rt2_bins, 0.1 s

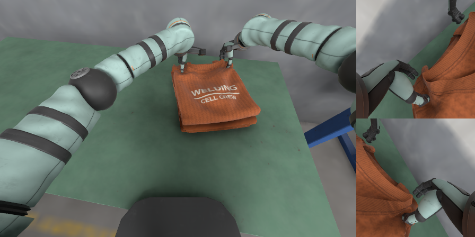R 741 -214 82, 0 0 -100, 98 20 0, 52, tips 12 4 104, 18 69 105, 3 69 105. L 715 -17 81, 1 0 -100, -100 -1 -1, 53, tips 13 -4 104, 18 -69 105, 3 -69 105. Base. Head 0 45. Camera 188 -1 470, 53 0 -85, 0 -100 0

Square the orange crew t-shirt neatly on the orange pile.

0 128 128 132 130 122 129 92 128 129 128 128 128 128 128 128 128 128 127 131 128 123 127 92 128 127 128 128 128 128 128 128 128 128 128 128 128 128
